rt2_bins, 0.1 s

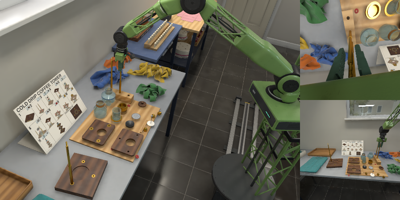R 990 -299 247, 0 0 -100, 30 95 0, 26. Base. Camera 999 1159 1189, -12 -77 -63, -99 7 10

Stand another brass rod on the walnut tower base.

0 128 128 128 128 128 128 254 128 128 128
